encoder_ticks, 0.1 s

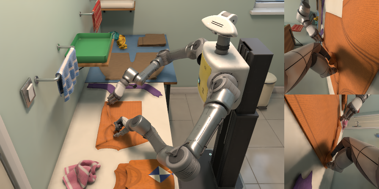R joints 35 53 -54 113 33 -34 -32, 673 -163 23, 74 -2 -67, 3 100 0, 7, tips 16 33 134, 16 68 135, 7 46 78, -11 44 68. L joints 45 61 -76 122 8 -31 3, 605 137 26, 72 3 -70, -4 100 0, 8, tips 16 -33 134, 17 -68 135, 7 -46 78, -11 -45 69. Torso joints 651. Base. Camera 453 1150 984, 0 -82 -57, -100 0 -1
2442,2647,1435,3336,2429,1667,1681,7,16,33,134,16,68,135,7,46,78,-11,44,68,2556,2744,1184,3431,2135,1695,2086,8,16,-33,134,17,-68,135,7,-46,78,-11,-45,69,651,0,0,2048

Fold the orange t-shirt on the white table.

2434,2657,1436,3362,2430,1651,1694,11,15,31,134,16,70,135,7,47,79,-11,43,72,2544,2753,1183,3459,2129,1678,2091,12,15,-31,135,16,-71,136,6,-47,79,-11,-44,71,651,0,0,2048
